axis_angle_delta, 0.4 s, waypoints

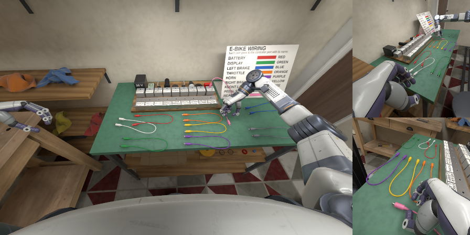R 513 -315 29, -44 1 -90, 1 100 0, 12, tips 17 28 106, 18 66 108, 6 44 74, -10 40 66, -21 39 60. L 391 479 183, -25 -49 -84, -75 64 -15, 24, tips 15 -28 124, 21 -66 125, 4 -66 125, -12 -67 122, -27 -69 109. Base. Camera 125 -3 539, 61 -3 -79, -5 -100 0

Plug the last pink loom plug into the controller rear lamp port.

right position: -2.2 0.0 -2.3; gripper: 1.2; thumb: 0.0 0.0 0.0; index: 0.0 0.0 0.0; middle: 0.0 0.0 -0.1; ring: 0.0 0.1 0.0; little: 0.0 0.0 0.0
left position: 0.0 0.0 0.0; gripper: 2.3; thumb: 0.0 0.0 0.0; index: 0.0 0.0 -0.1; middle: 0.0 0.1 0.0; ring: 0.0 0.0 0.0; little: 0.0 0.0 0.0
base: 0.0 0.0 0.0
